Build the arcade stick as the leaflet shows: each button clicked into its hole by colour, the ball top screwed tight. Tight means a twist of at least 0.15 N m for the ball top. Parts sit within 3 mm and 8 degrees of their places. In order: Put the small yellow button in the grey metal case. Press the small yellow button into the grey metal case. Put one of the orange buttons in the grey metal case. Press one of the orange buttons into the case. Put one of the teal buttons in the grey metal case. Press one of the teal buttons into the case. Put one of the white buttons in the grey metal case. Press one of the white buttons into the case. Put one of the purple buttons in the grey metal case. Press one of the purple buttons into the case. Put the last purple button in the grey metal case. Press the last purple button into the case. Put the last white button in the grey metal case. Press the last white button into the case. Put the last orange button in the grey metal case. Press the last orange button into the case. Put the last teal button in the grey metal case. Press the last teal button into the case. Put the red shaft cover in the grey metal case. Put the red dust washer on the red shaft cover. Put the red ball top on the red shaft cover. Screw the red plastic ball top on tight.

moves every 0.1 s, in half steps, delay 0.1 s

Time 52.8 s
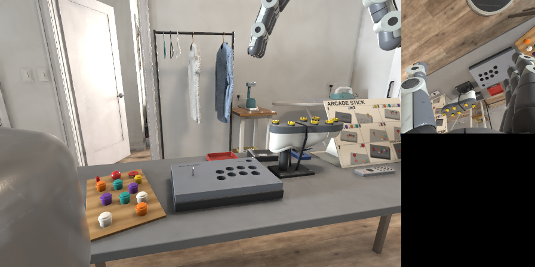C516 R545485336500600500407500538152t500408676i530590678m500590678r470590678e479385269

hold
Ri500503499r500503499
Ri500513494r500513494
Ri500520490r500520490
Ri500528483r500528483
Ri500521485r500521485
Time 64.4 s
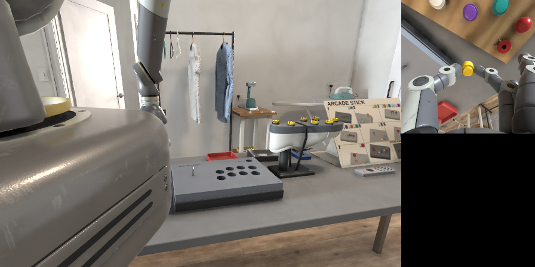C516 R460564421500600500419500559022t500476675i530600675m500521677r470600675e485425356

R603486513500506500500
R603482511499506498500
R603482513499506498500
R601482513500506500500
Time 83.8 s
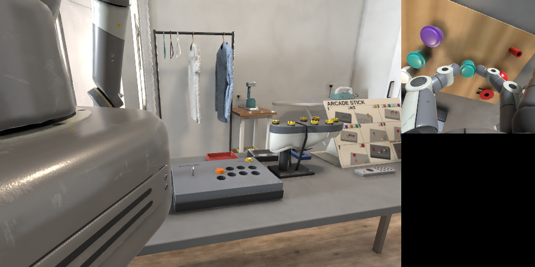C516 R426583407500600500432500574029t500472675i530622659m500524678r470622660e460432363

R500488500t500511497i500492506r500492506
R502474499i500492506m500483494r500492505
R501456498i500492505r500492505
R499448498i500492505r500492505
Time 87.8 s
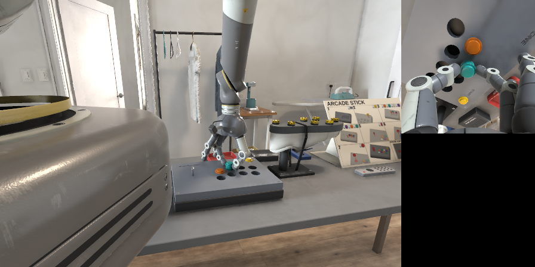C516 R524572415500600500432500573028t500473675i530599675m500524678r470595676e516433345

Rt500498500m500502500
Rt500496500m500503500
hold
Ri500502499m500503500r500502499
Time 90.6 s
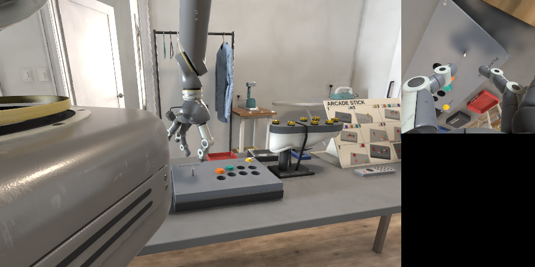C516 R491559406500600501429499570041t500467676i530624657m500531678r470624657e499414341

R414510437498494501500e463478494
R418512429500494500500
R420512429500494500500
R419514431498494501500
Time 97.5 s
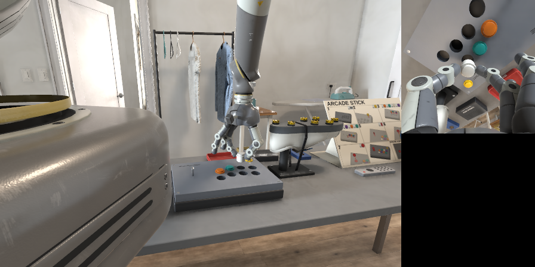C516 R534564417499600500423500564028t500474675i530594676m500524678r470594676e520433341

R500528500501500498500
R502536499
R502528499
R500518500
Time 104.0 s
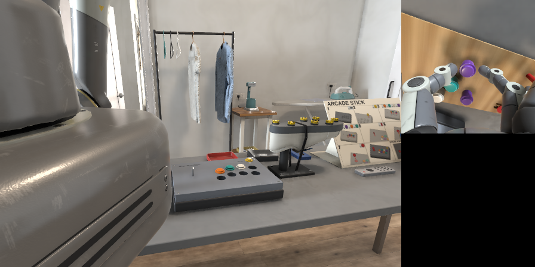C516 R426583385500600500432499573040t500467676i530624657m500530678r470624657e453423357

Rt500505500m500496500
Rt500501500m500499500
Rt500504499i500498502m500494498r500498502
Rt500508498i500495504m500487496r500495504
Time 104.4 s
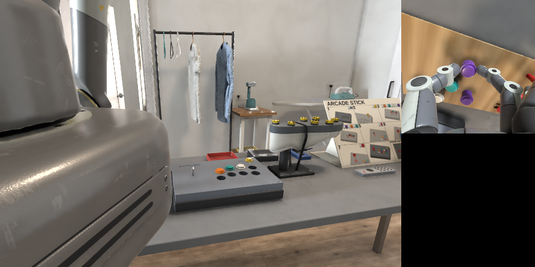C516 R426583385500600500432499573031t500472676i530624657m500526678r470624657e453423357

Rt500511496i500493506m500483494r500493506
R500498500i500492506r500492506
R500488500t500511497i500492506m500484495r500492506
R502474499i500492506r500492506
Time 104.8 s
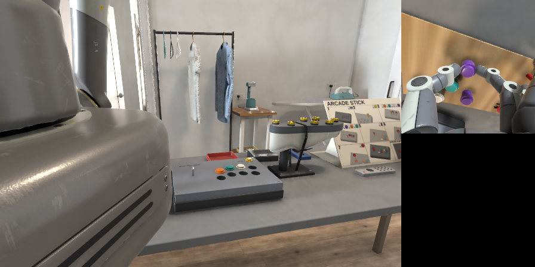C516 R426583385500600500432499573028t500474675i530618662m500524677r470618662e453423357

R502456499i500492505r500492505
R500448500i500492505r500492505
R500464500i500492505r500492505
Ri500492505r500492505
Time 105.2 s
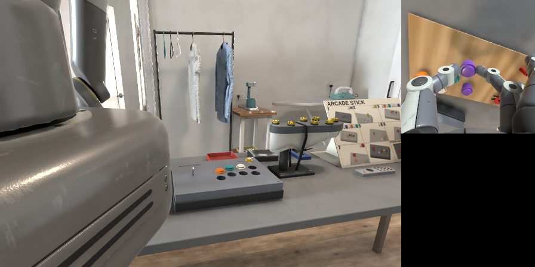C516 R426574385500600501432499573028t500474675i530608669m500524677r470608669e456417352

Ri500492504r500492504
Ri500492504r500492504
R504496501
R522482504
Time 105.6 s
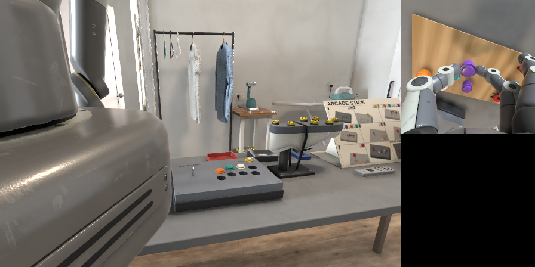C516 R426573385500600500432499573028t500474675i530598674m500524677r470598674e457416352

R544468509
R568466514498502501500
R585470516
R597474519
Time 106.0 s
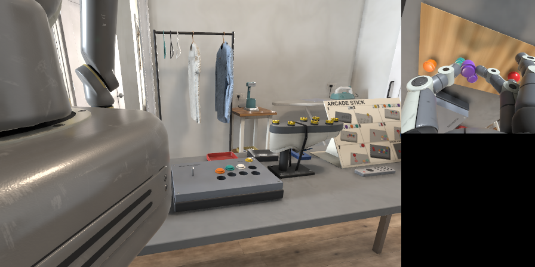C516 R435567387500600500432500574027t500474675i530595676m500524677r470596676e465412348

R599476518
R603476519e570492476
R603478519e568494475
R603480519e562496476
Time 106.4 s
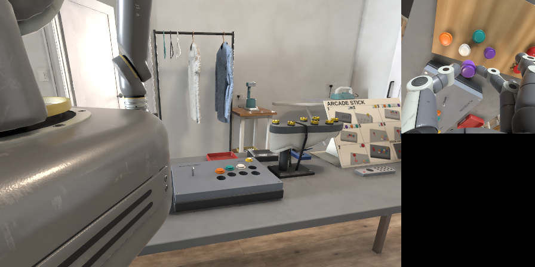C516 R457561391499600500432500574027t500474675i530595676m500524677r470595676e481409343

R603480519e558498476
R601478513e553498473
R601478513e550498471
R602486522e549508482
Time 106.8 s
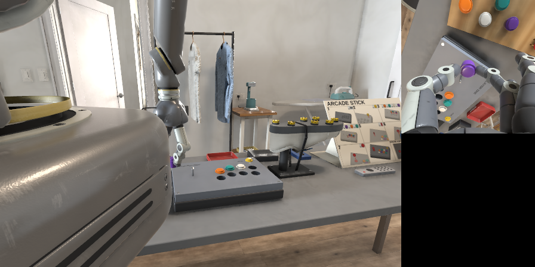C516 R480557395499600500432500574027t500474675i530595676m500524677r470595676e494409337

R600496532e548520493
R601502536e546528500
R601502536e544530502
R599502535501500498500e544532502
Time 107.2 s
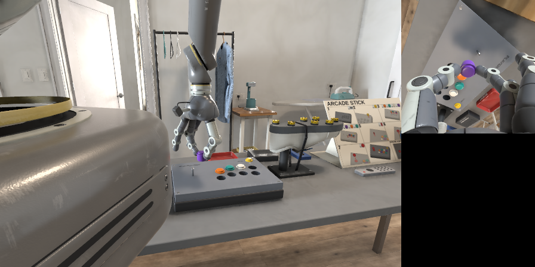C516 R502555401499600499432500574027t500474675i530595676m500524677r470595676e505413335

R599506535
R599508535
R599510535
R592516532
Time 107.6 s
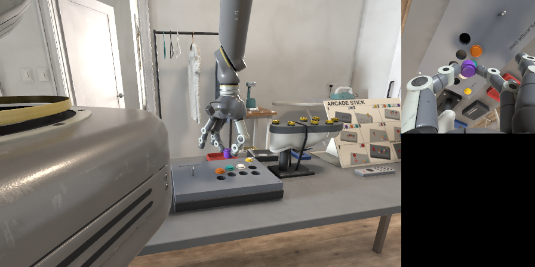C516 R521556408500600500432500573027t500474675i530595676m500524677r470595676e515421336

R580520527
R562528522
R546532514
R523522508
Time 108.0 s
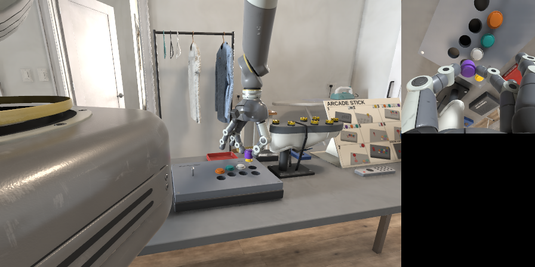C516 R541560415500600500432500574027t500474675i530595676m500524677r470595676e522432339

R507508502
hold
hold
R498516501
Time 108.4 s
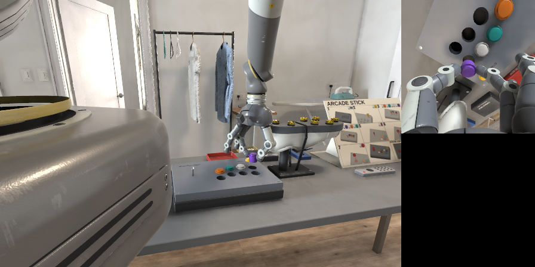C516 R545564416500600500432500574027t500474675i530595676m500524677r470595676e523435340

R498532501
R498532501
R500520500
R500516500
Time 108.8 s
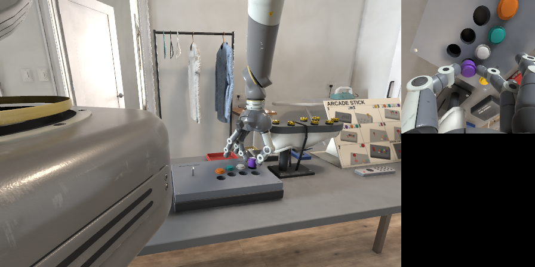C516 R545569417500600500432500574027t500474675i530595676m500524677r470595676e524438342

R500514500t500508497i500499500m500487496r500499500
R498510501t500503499i500499500m500496499r500499500
Rt500499500i500501500m500501500r500501500
Rt500498500i500501500m500502500r500501500
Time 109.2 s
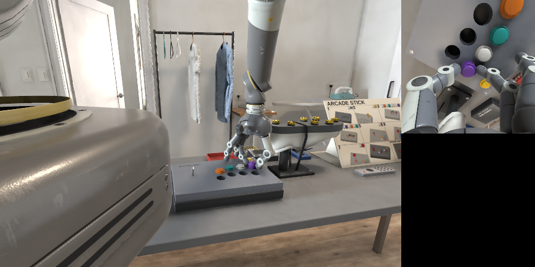C516 R545572417500600500432500574028t500473675i530594676m500525678r470594676e524440343

R500498500t500497500m500503500
Rt500496500m500503500
hold
Rt500497500i500514492r500514492
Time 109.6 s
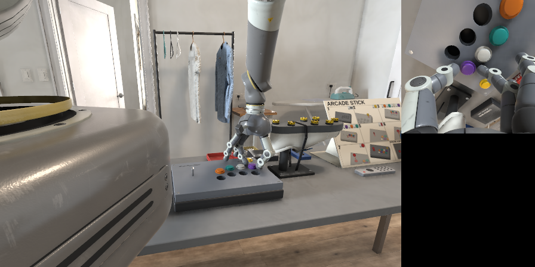C516 R545572417500600500432500574033t500471676i530596676m500528678r470596676e524440343

R500498500i500519489m500501500r500519489
R495490505503500503500i500520488m500501500r500522486
R489480511506500507500i500516489r500516489
R479480522508500508500i500510492r500510492
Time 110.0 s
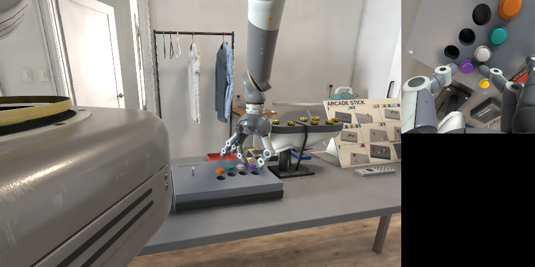C516 R544571417499600501432499574039t500468676i530613666m500530678r470613666e524440342

R471488531511500509500i500506494r500505495
R479508522508500508500i500503497r500502498
R494524508i500505496r500505496
R500520500r500505496
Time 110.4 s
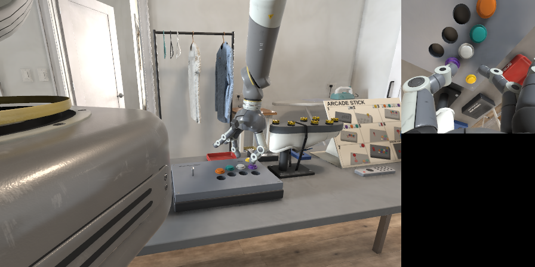C516 R539569422493600507433490573039t500468676i530620661m500530678r470620661e526440341

hold
Rt500497502i500501499
Rr500501499
R498512501
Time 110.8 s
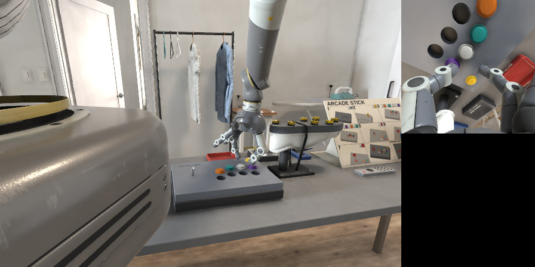C516 R539569422494600507433491573038t500469674i530625657m500530678r470624658e526441341

R499494502498498499500t500496502
R496474501494500493500t500496502m500501500
R485452498492500492500
R469444492492502492500t500500499
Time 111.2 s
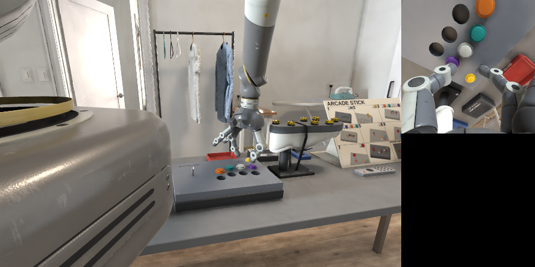C516 R539566423497600504432495574041t500466677i530625657m500531678r470623658e523439343

R447458490495516495500t500501499
R427474485498530499500
R420486481498534501500
R418492481498536501500
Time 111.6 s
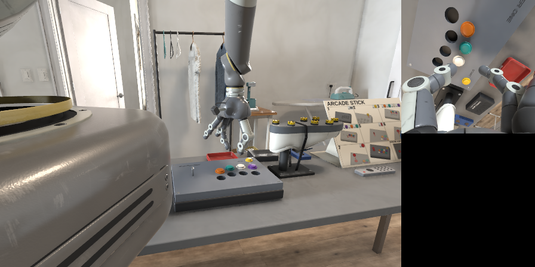C516 R526558420500600501444500583041t500467676i530625657m500531678r470623658e514428343

R417498484500536500500e461470503
R416500482500536500500
R417500479498536501500
R416502482498536501500
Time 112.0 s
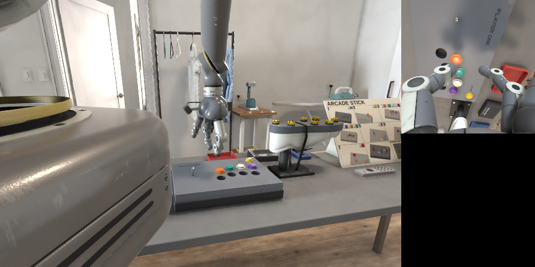C516 R508557415500600500469500595041t500467676i530625657m500531678r470623658e505421343

R416504482501536502500
R418504481500536500500
R418504481500534500500
R416508482500534500500
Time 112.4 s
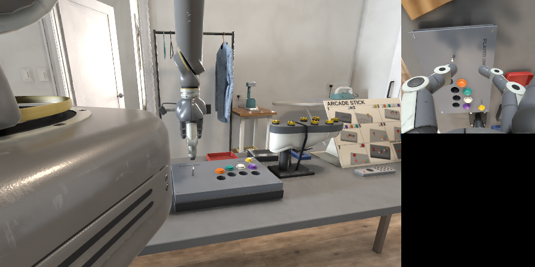C516 R489558411500600500497500600041t500467676i530625657m500531678r470623658e493416345

R416508482500536500500
R418508481500536500500
R417510479501536502500
R418512481501536502500
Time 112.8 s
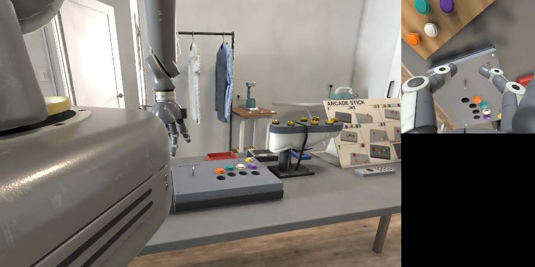C516 R471560407501600500525499597041t500467676i530625657m500531678r470623658e481413347

R419512483500534500500
R418516481498534501500
R420524483500536500500
R427532483500532500500
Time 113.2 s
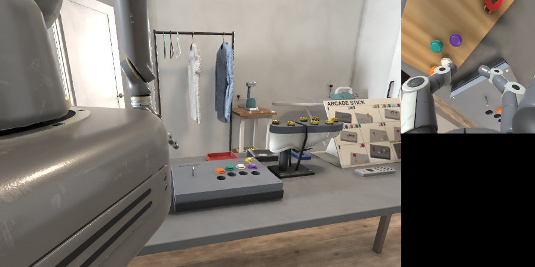C516 R452563403500600500550500586041t500467676i530625657m500531678r470623658e468412349

R444542486500518500500
R464548491500506500500
R484532496
hold
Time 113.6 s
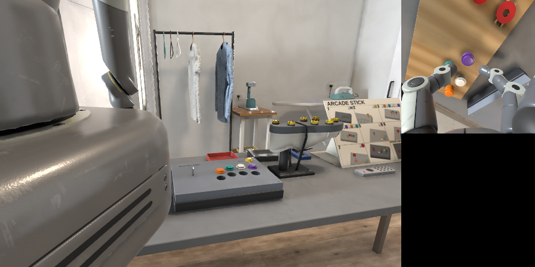C516 R441573400500600499561500580041t500467676i530625657m500531678r470623658e457417353

R500498500
hold
R500504500
R502524501
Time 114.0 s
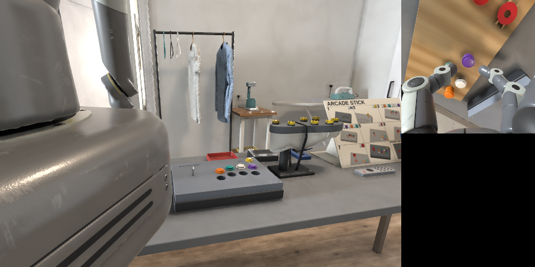C516 R441573401500600500560500580041t500467676i530625657m500531678r470623658e456418354

R502542501
R501544502
R500532500
R500518500
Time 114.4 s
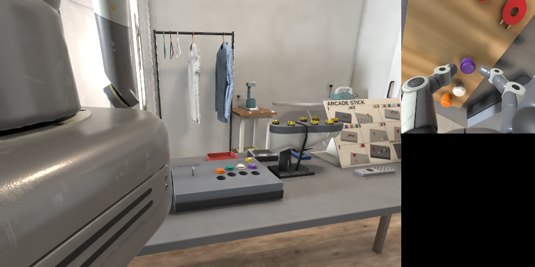C516 R442580401500600499561500580041t500467676i530625657m500531678r470623658e455423357

R500508500
R500504500
hold
R500500500
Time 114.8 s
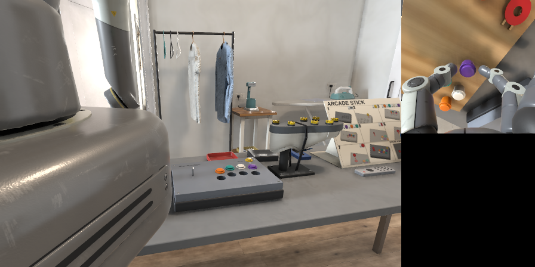C516 R442583401500600500560500580041t500467676i530625657m500531678r470623658e455425359

Rt500504500m500496500
Rt500505500m500495500
Rm500495500
Rt500505500m500495500
Rt500501500m500498500
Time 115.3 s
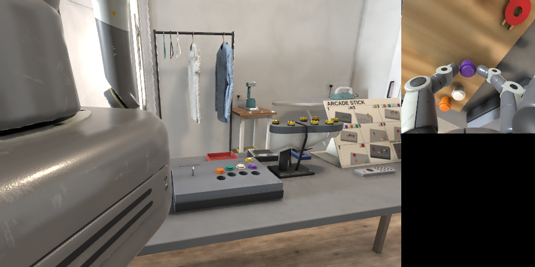C516 R442583401500600500560500580031t500472676i530625657m500526678r470623658e455425359

Rt500505499i500497502m500492498r500499500
Rt500509497i500493506m500486495r500496504
Rt500511496i500493506m500483494r500492506
R500498500i500492506r500492506
R500488500t500512497i500492506m500483495r500492506
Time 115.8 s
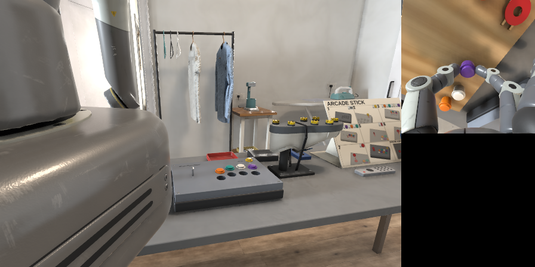C516 R442583401500600500560500580028t500473675i530619662m500524677r470618663e455425359

R500474500t500511497i500492506r500492505
R500456500i500492505r500492505
R500448500i500492505m500483494r500494504
R500464500i500492505r500493504
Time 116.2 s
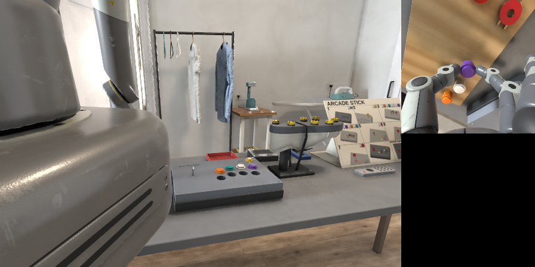C516 R442576401500600500560500580028t500473675i530608670m500524678r470606671e456421356

Ri500492504
Rr500497501
Ri500496502r500497501
R504496499i500496502r500497501
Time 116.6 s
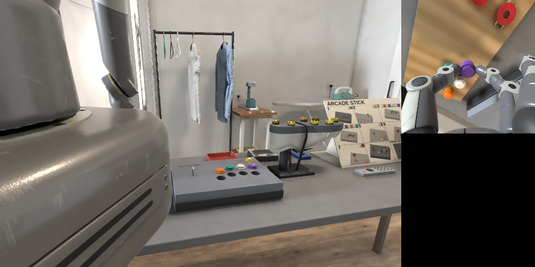C516 R442573401500600500560500580028t500473675i530599674m500524678r470601674e456418354

R518480499i500496502r500495502
R540464501501502502500
R564460505501506502500e552474479
R582468504500510500500e555480482
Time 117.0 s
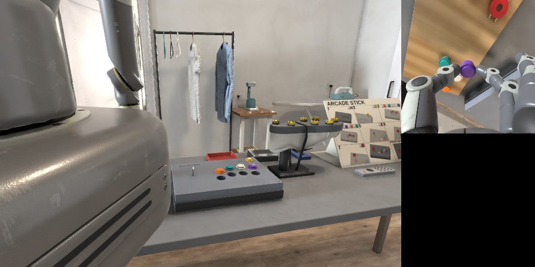C516 R448568401500600500561500579028t500473675i530595676m500524678r470596676e460415351

R591474506500514500500
R597472506500514500500
R597464504498514501500
R596460502498514501500
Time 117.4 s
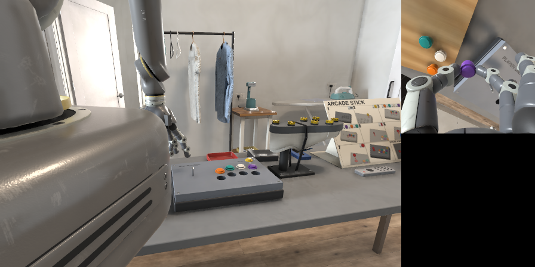C516 R468561403500600500569500573028t500473675i530595676m500524678r470596676e472411347

R596468502500514500500
R600480501499514498500
R602492503499514498500
R602498503500514500500
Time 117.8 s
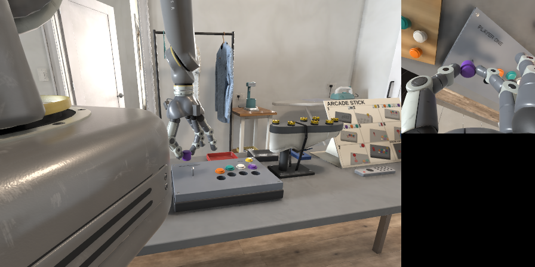C516 R490555403500600500576500565028t500473675i530595676m500524678r470596676e482408342

R602504501500514500500
R600510501500512500500
R592518503500510500500
R582524502499510498500
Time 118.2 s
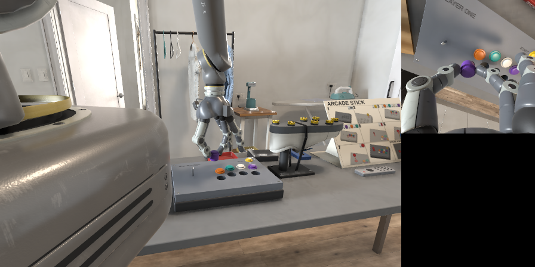C516 R512556404499600500582501557028t500473675i530595676m500524678r470596676e492412342

R561534502
R538538502
R519524501502500499500
R506506500
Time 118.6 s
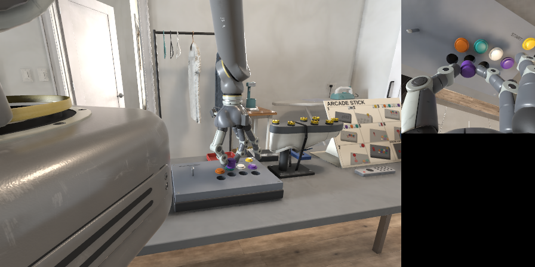C516 R523563404500600499584501554028t500473675i530595676m500524678r470596676e500419345

hold
hold
R501518502
R501532502
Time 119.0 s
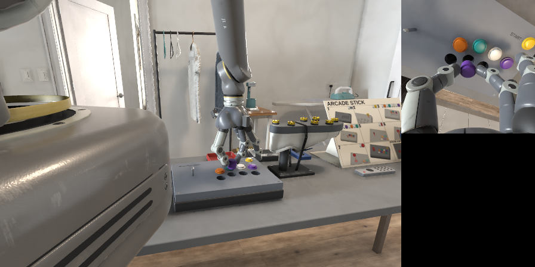C516 R524564404500600500584500554028t500473675i530595676m500524678r470596676e501419345

R501532502
R501522502
R500516500
R500514500t500508498m500487496
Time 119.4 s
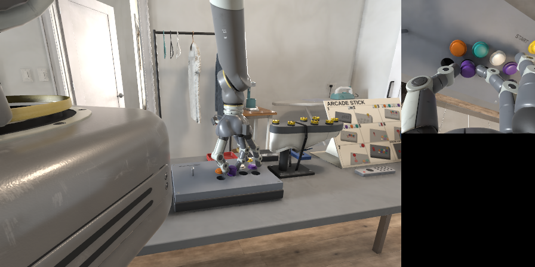C516 R524570405500600500584500554028t500473675i530595676m500524678r470596676e502423348

R500508500t500503500m500495499
Rt500499500m500501500
Rt500498500m500502500
Rt500497500m500503500
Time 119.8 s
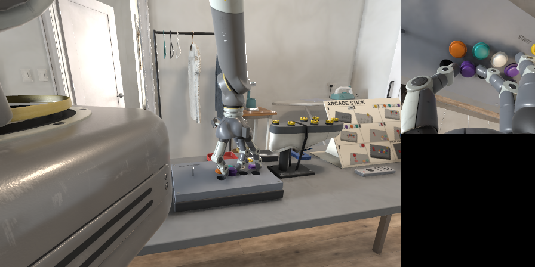C516 R524572405500600500584500554031t500472676i530595676m500526678r470596676e502424348

Rt500496500m500503500
hold
Ri500514492m500503500r500514493
Ri500517491r500517491
